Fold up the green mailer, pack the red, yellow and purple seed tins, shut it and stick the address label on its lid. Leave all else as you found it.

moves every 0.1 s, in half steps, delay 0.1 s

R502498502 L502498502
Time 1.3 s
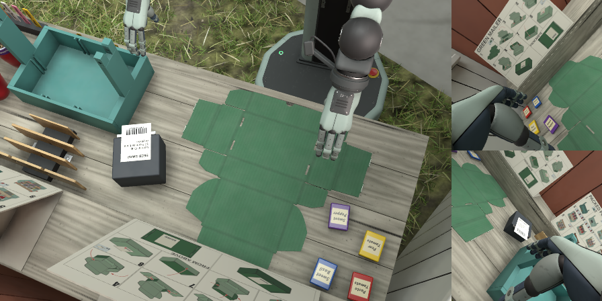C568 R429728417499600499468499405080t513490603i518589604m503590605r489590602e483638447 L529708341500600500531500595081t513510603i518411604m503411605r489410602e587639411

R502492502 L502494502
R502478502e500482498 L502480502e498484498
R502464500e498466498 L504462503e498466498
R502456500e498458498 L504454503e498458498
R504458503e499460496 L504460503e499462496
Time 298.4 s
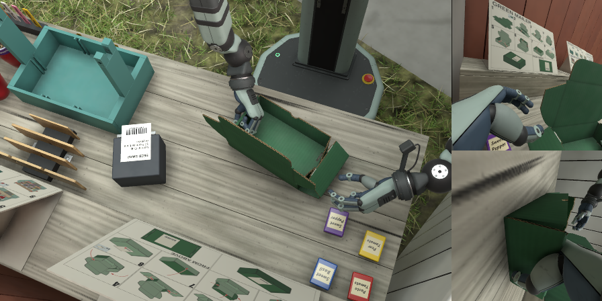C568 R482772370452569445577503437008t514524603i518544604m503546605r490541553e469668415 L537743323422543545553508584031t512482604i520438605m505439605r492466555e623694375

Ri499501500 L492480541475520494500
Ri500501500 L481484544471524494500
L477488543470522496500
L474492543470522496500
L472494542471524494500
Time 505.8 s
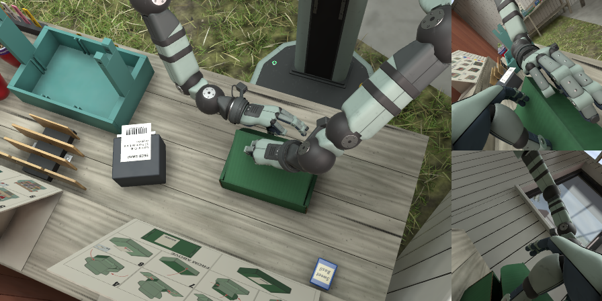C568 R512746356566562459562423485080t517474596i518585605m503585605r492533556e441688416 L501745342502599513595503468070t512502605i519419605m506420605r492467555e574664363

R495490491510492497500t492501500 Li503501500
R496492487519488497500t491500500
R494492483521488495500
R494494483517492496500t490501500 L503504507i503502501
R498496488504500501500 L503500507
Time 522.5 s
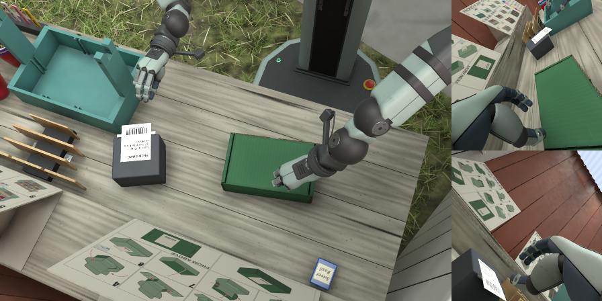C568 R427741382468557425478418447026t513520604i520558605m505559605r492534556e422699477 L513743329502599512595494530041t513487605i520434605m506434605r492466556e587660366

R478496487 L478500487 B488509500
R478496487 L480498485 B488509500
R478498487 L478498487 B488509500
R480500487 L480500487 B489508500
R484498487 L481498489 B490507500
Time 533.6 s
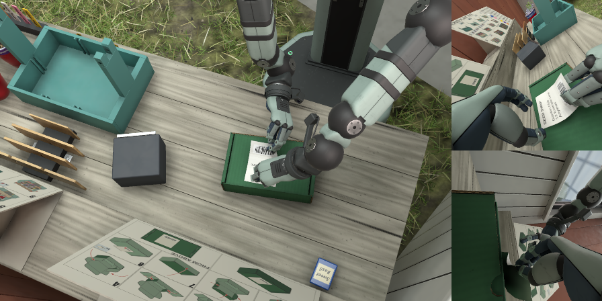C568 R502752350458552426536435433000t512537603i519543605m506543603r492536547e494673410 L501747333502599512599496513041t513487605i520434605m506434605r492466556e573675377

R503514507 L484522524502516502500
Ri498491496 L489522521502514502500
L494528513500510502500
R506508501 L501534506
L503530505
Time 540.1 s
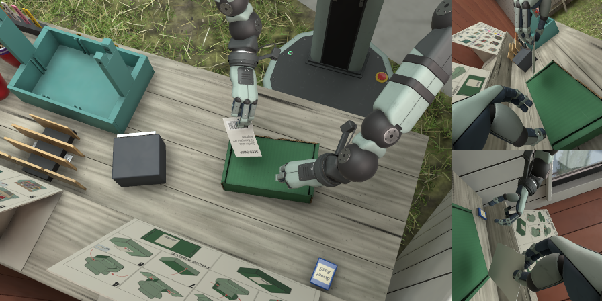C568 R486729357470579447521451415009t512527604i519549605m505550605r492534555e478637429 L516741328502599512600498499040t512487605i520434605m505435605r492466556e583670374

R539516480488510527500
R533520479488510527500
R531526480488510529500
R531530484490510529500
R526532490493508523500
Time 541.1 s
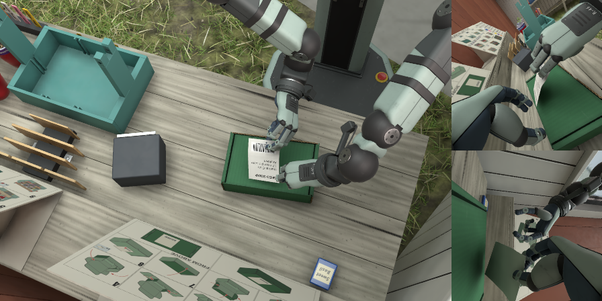C568 R501740348439555443528448420009t512527604i519549605m505550605r492534555e478680413 L516741328502599512600498500040t512487605i520434605m505435605r492466556e583671374

hold
hold
hold
R501498506 L499498504
hold
hold
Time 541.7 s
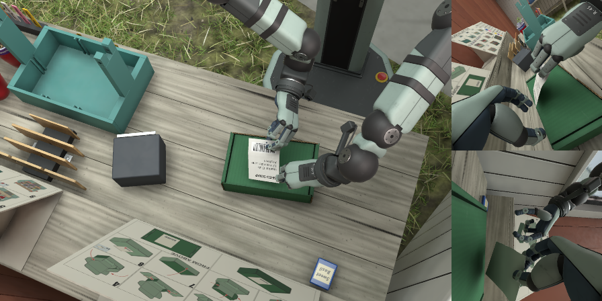C568 R501740348439555443528447420009t512527604i519549605m505550605r492534555e478680414 L516741328502599512600498500040t512487605i520434605m505435605r492466556e583671374

hold
R499506504
R499514506
R503518510
R508520515 L497500504
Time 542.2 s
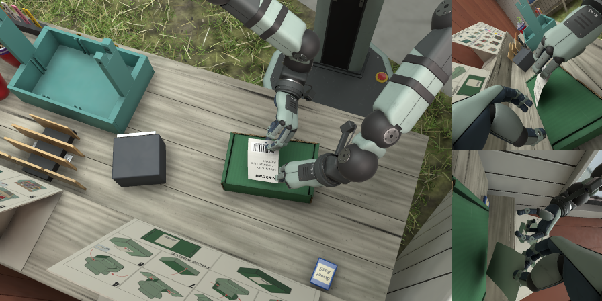C568 R501742348439555443528447420009t512527604i519549605m505550605r492534555e479680413 L516741328502599512600498500040t512487605i520434605m505435605r492466556e583671374

R510522516 L485502506
R510524516 L470504510500498500500
R510524516 L458508514
R508522513 L451510515498496500500
R506522511 L451516517
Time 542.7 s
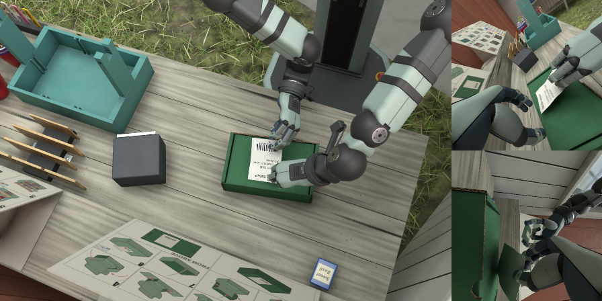C568 R503748351439555443528447420009t512527604i519549605m505550605r492534555e479687414 L511742329502599512600498500040t512487605i520434605m505435605r492466556e578674375

R506522511 L457522520498496500500
R507522509 L466530525
R505518507 L474532525498496502500
R503510505 L480530523
L485522520
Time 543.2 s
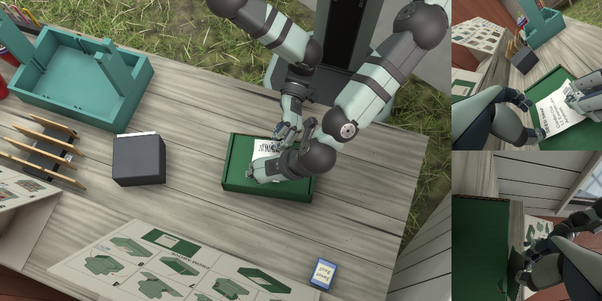C568 R504755353439555443528447420009t512527604i519549605m505550605r492534555e482691413 L499750334502599511600498504040t512487605i520434605m505435605r492466556e570680379

L492512515500498500500
R501498504
L504498503
hold
L504500503
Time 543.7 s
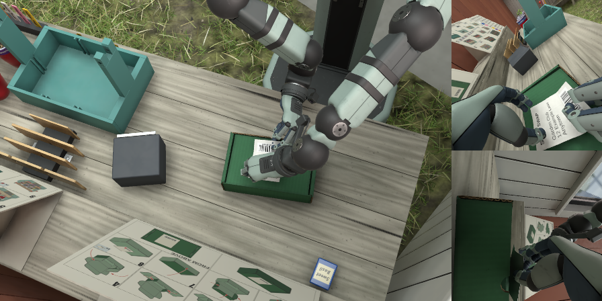C568 R504755353439555443528447420009t512527604i519549605m505550605r492534555e482692413 L496753336502599511600498505040t512487605i520434605m505435605r492466556e568682379

Rt500498500i501503500m500502500 L503510505
Rt500494500i501508500m500507500r500500501 L503520505
R502496502t500492500i500510500m500510500 L503522505
Ri500508500 L503518505
R502494502t500495500 L501512504
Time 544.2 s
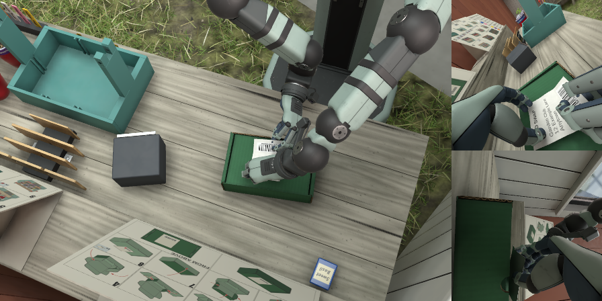C568 R504755353439555443528447420020t512522604i520555605m505555605r492534555e482692413 L496757336502599511600498505040t512487605i520434605m505435605r492466556e568685380

L503512505
Rt500497500 L505512505m500498501
Rt500498501
R501498506
R502496512 Lm500497502
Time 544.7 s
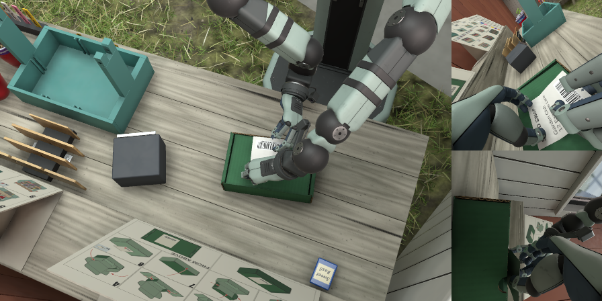C568 R505755353439555443528447420029t513517604i520559605m505560605r492534555e482691413 L496758336501600510600499505039t512487605i520434605m505436604r492466556e567687380

R502496516
R503496521 Lm499496502
R506498527t499499500
R506496531
R501496533 Lm499495503
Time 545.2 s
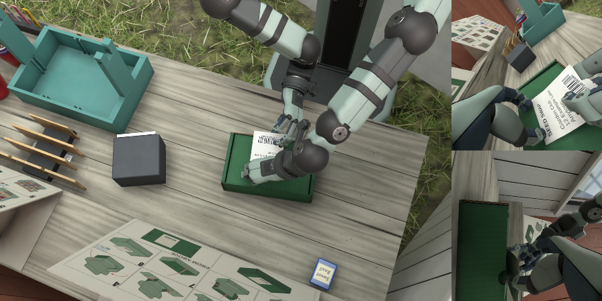C568 R505754358439555443528447420029t513518605i520559605m505560605r492534555e477696416 L496758336500600510600499505039t512487605i520434605m505436604r492466556e567687380

R499494532
R499496520t500501499 Lm499494503
R499498506
L505512505
Lm500493503
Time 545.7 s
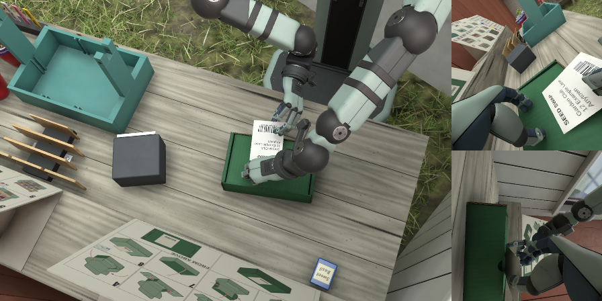C568 R505753364439555443528447420028t513518604i520559605m505560605r492534555e471701420 L496758336500600510600499505039t512487605i520434605m505436605r492466556e567687380

hold
Lm500492503
R500500498t500500501
hold
Lm499491503
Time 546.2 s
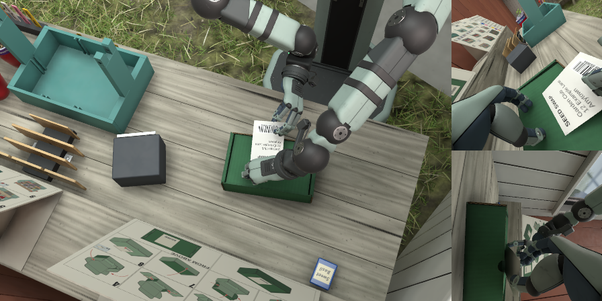C568 R505753364439555443528447420028t513519604i520559605m505560605r492534555e472701420 L496758336500600510600499505039t512487605i520434605m505436605r492466556e567687380

R498500500
hold
Lm499490503
hold
hold
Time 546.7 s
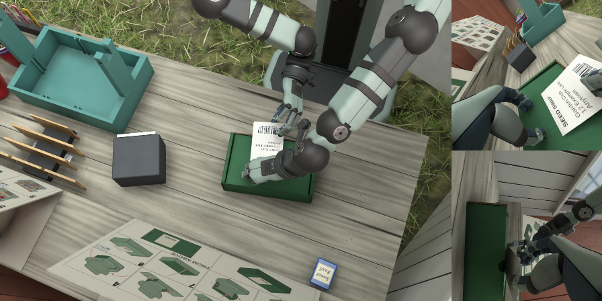C568 R505753363439555443528447420028t513519605i520559605m505560605r492534555e472700419 L496758336500600510600499505040t512487605i520434605m505436605r492466556e568687380

hold
Lm500489503
hold
hold
hold
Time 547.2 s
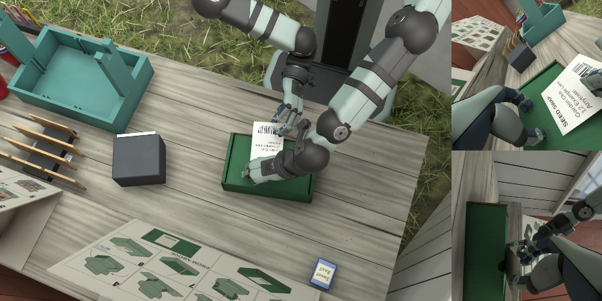C568 R505753363439555443528447420028t513519605i520559605m505560605r492534555e472700419 L496758336500600510600499505040t512487605i520434605m505436605r492466556e568687380

Lm499488502
hold
hold
hold
L502490502501502496500
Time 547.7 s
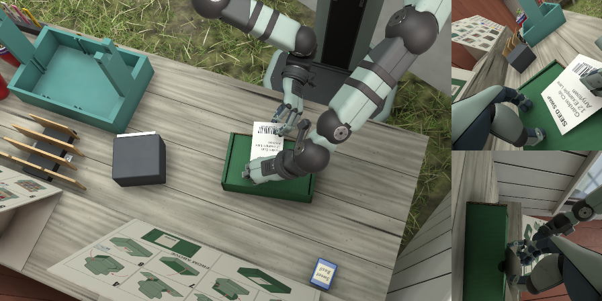C568 R505753363439555443528447420028t513519605i520559605m505560605r492534555e472700419 L496758336500600510600499505040t512487605i520434605m505435605r492466556e568687380

R500498500 L502468500501506496500m499488503
R500486498 L507448493502512498500m500498500
R501476496500502500500 L516440488504514501500m501508499
R501476478505506505500 L515458494504510501500m501510498
R502482458513510510500
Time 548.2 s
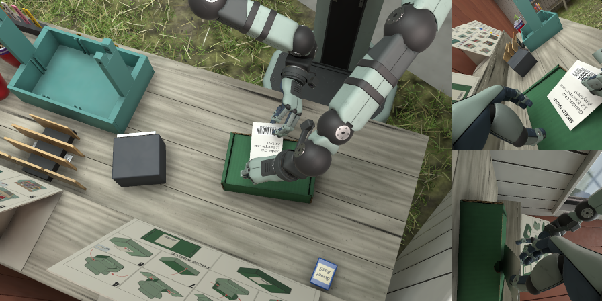C568 R505752362439555443528448420028t513519605i520559605m505560605r492534555e470700420 L497750334502599511600498499045t512487605i520434605m505425607r492466556e567684380

R502494448 L503500505500500500500
R499504451506502501500 L503500505
R499510467510500499500
R500516486517500496500e531460482
R499522496521500495500
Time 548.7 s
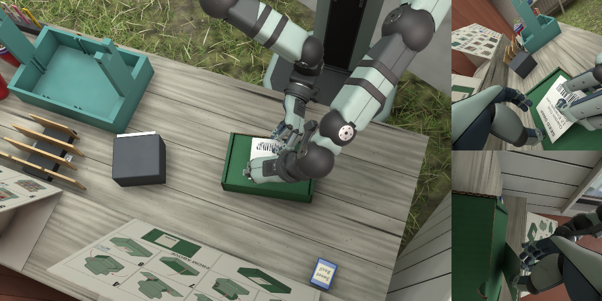C568 R504751350434557451526456414028t513519605i520559605m505560605r492534555e478692415 L498747333502599512600498496040t512487605i520434605m505434606r492466556e566685381

R500522498521500495500
R502514500514500498500
hold
Rt500500499
hold
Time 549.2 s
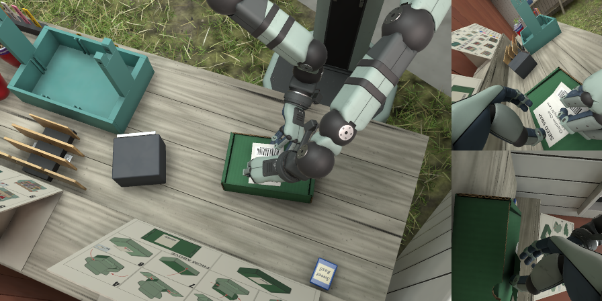C568 R504755349435565460525468408028t513518605i520559605m505560605r492534555e482687413 L498747333502599512600498496040t512487605i520434605m505434606r492466556e566685381

Rt500501499
hold
R501498504
R503498507
hold
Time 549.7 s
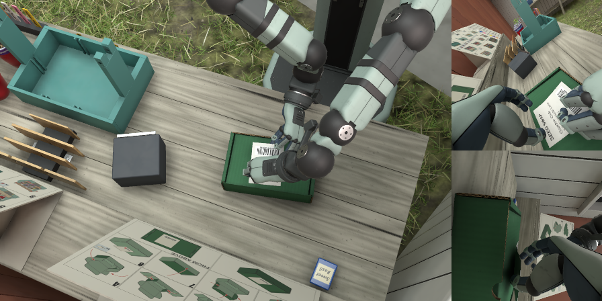C568 R504755349435565460525468408028t512519604i520559605m505560605r492534555e481687413 L498747333502599512600498496040t512487605i520434605m505434606r492466556e566685381

hold
hold
R503500507t501500500
R503502510t501499501
R502502512
R502500512t500499501
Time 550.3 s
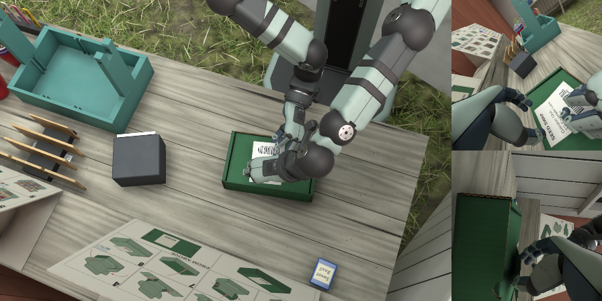C568 R504756350435565460525468408027t513519604i520559605m505560605r492534555e481689413 L498747333502599512600498496040t512487605i520434605m505434606r492466556e566685381

hold
hold
hold
R503498505490500501500t499499500 Lt500497500i500503500m500504500
R503496507481500503500 L503500508t500496500i500505500m500506500
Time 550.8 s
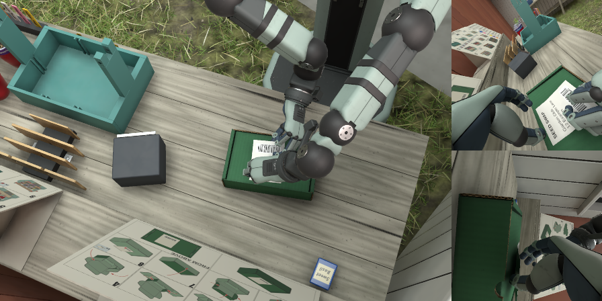C568 R504756352435565460525468408028t513519605i520559605m505560605r492534555e481690413 L498747333502599512600498496040t512487605i520434605m505434606r492466556e566685381

R503496508479500505500 L498510524498506502500t500496500m500505500
R501496506479500503500 L496520542495512503500i500501500m500502500r500500499
R501496506479500503500 L496526544495510503500t501491498i500504499m500504498r500500498
R501496506479500505500t499500499 L495528534496506501500t500499500i500501500m500501500r500500499
L499528520m500499500
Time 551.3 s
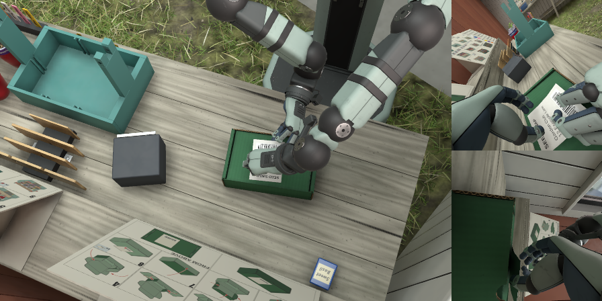C568 R505755352434555449526453416028t513518605i520559605m505560605r492534555e481696414 L497751340501600510599500490030t512482604i520439605m505440605r492466555e569680379

R502498502496500501500 L502526514m500498501r500500501
L503520508i500499500
Rt501500500 L503514505
L502512502
L502512502
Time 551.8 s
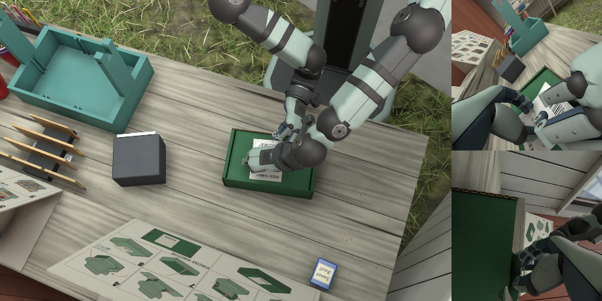C568 R505755352433551446527448419028t512519604i520559605m505560605r492534555e482697414 L496758342501600509599500489030t512482605i520439605m505439605r492466555e569683379

L504514503
R502498502 Lt500498500
R501498504t499500500
R503498508t499499501 Lm499498501
R503500510
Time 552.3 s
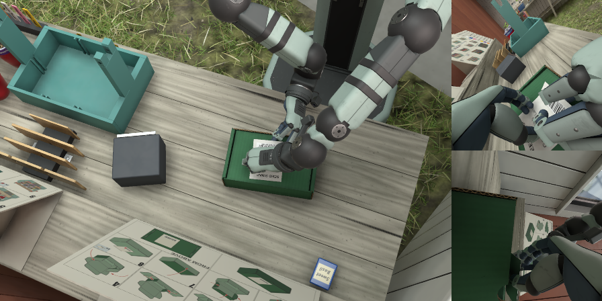C568 R505755353433551446527448419027t514519604i520559605m505560605r492534555e482697414 L496758342501600508599500489031t513483605i520439605m506440604r492466555e568684379

R504498513 Lt499497499
R504498515t498498500
R502498512 Lm499498502
R501500510t500500499 Lt499497500
R503500510 Lt500496500i500501500m500499501
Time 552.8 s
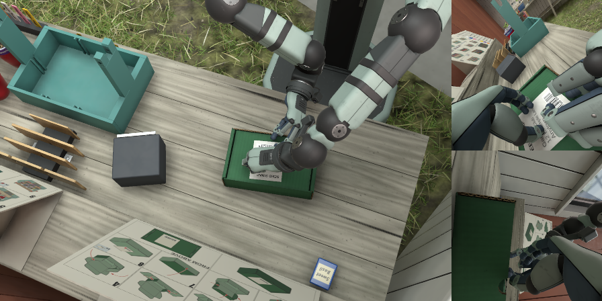C568 R505755356433551446527449418028t513518605i520559605m505560605r492534555e479700416 L496758342501600508599500489030t513483604i520439605m505440604r492466555e568684379

R501500508 Lt500492499i500504500m500502500r500500498
Lt501488497i499506499m500504499
Lt500490498i500504499m500504500r500500497
Lt500495499i500501499m500502500
L508510503500500498500t499508502i500495501m500497502r500500502
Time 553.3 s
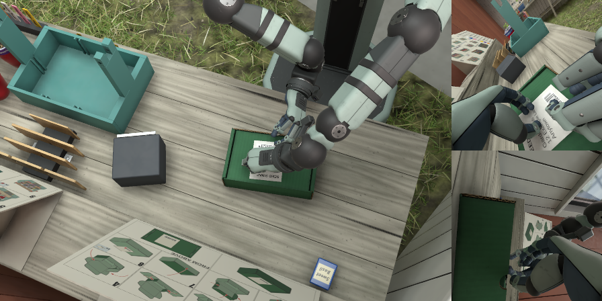C568 R505755357433551446526449418028t513519604i520559605m505560605r492534555e478701417 L496758342501600508599500488018t513474603i519444604m505442603r492466553e568685379

Li500494502m500496503
Lt499511502i500493502m500495503
R502500498 Lt499510502m500495503
Lt500508501
Lt500507501i501496500m500495503
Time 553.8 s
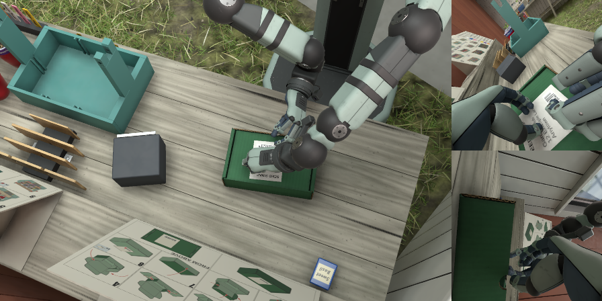C568 R506755357433551446527449418028t513519604i520559605m505560605r492534555e479701417 L496758342501600508599500488027t513480604i519439606m505441604r492466555e569684379

Li501498500
Lm500494503
Li500502500
Re496482497 Lt500505500i500503499
Re491472495 Lm500493503
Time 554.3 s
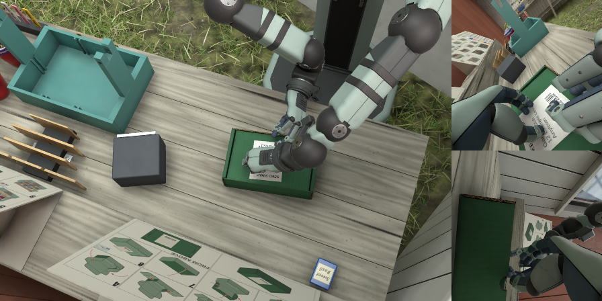C568 R506755357433551446526448418028t513519604i520559605m505560605r492534555e479701416 L496758342501600508599500488031t513483605i520437606m505441605r492466555e568684379

Re492472497 Lt500504500m500492503
R500500502e494476497 Lt500502500
Re497476495 Lt499500500
Re499478496 Lt500499500m500491503
Re501480496 Lt500498500
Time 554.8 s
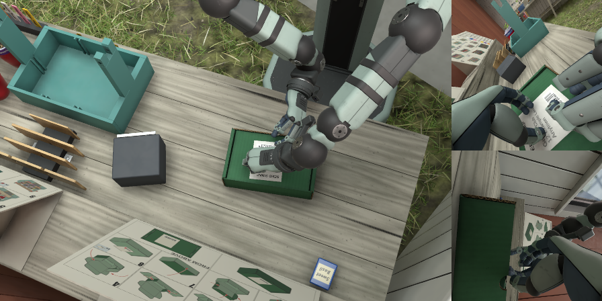C568 R506755357433551446526448418028t513519604i520559605m505560605r492534555e477695416 L496758342500600508599500488033t512486605i520439605m505441605r492466555e569684379

Re503482496 Lt500497500
Re505480493 Lm500491503
Lt500497500
R500498500e505488497 L503512505t500497500m499491503
R503490507e500486498 L503500505t500496500
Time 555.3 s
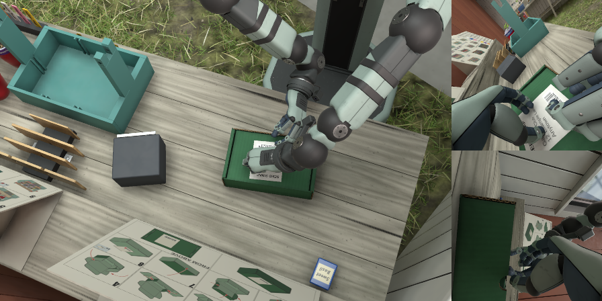C568 R506755357433551446527449418028t513519604i520559605m505560605r492534555e477690415 L496758342500600508599500488032t513484605i520439605m505440605r492466555e569684379

R502480514500500498500 L502486502502496498500m499490503
R495474518498500488500 L501482494500488498500t500499500
R489476519498500475500 L502484484500482498500m501501500
R485478518498502469500 L503494482500482498500t500501500m501507498
R484480516499502465500 L502508486500488498500m501508498
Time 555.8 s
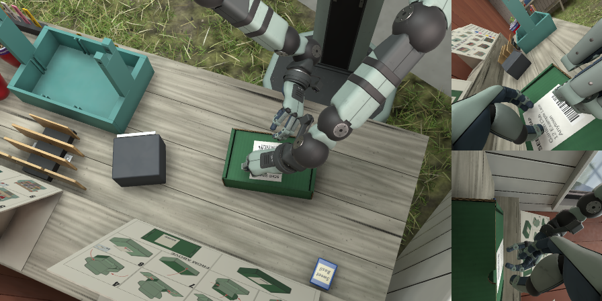C568 R504750360439558446520445419028t513519604i520559605m505560605r492534555e473685416 L497755339501600509600499498033t513481605i520439605m505432608r492466555e570681379

R484480516499500465500 L501516492500494498500
R482482515499500467500 L502518498
R472480514502494472500 L504514503
R458478512507486477500
R444476510511482477500 L507500505m499499501
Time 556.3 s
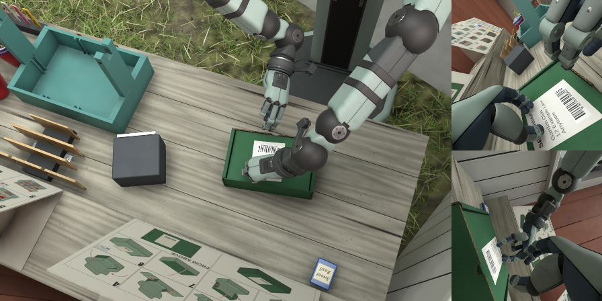C568 R499745364461574445506442418028t513519604i520559605m505560605r492534555e463675422 L496758337501600509600499502030t513482605i520439605m506440604r492466555e568685380

R433474512513482478500e510378530 L507486507
R425468515515482480500 L509472520
R423464517513482480500 L511460538e535440481
R425466517511482479500e470454556 L512470554
R429470516511482477500 L511486560498500500500
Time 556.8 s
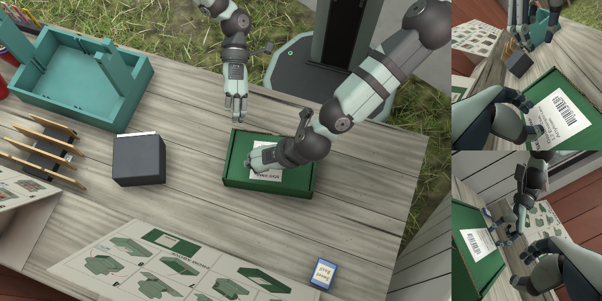C568 R480738367486586451509451413028t513519604i520559605m505560605r492534555e462647432 L498752342501600509600498502030t513482605i520439605m505439606r492466555e573676377

R442476512511482477500 L511506552
R452480509511482479500 L510520540
R471488506510486487500 L506526525
R492494503 L504524513
L505522507
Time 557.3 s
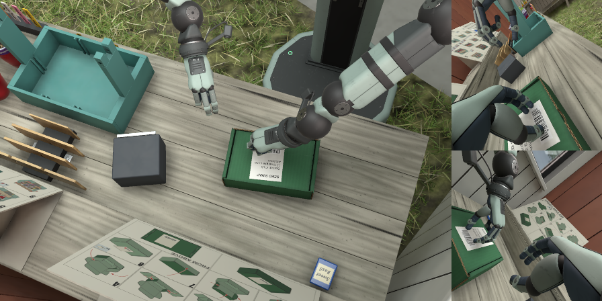C568 R467733370507591459515458410028t513519604i520559605m505560605r492534555e455641445 L499756353502600508600498502030t513482605i520439605m505439606r492466555e578670375

L504522503
L502514502
hold
hold
L506508501502500498500
Lm501497502
